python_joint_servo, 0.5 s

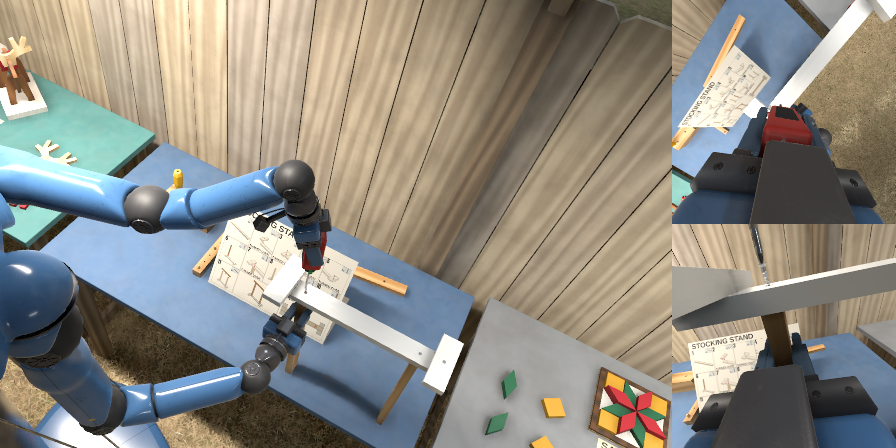R joints 21 -2 98 84 -44 -82, 606 -254 344, 92 39 0, 39 -92 0, 23. L joints -44 75 51 -3 -109 7, 597 -262 597, 24 -17 -96, -58 -81 0, 46. Torso joints 831. Base. Camera 91 -745 1544, 48 42 -77, 78 -61 15
right.servo_j([0.370, -0.035, 1.703, 1.468, -0.772, -1.434])
right.gripper.move(0.023)
left.servo_j([-0.760, 1.304, 0.892, -0.047, -1.899, 0.114])
left.gripper.move(0.046)
torso.move(0.831)
base.move(0.000, 0.000, 0.000)

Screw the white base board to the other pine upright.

right.servo_j([0.370, -0.034, 1.698, 1.477, -0.770, -1.442])
right.gripper.move(0.000)
left.servo_j([-0.758, 1.304, 0.878, -0.045, -1.887, 0.113])
left.gripper.move(0.036)
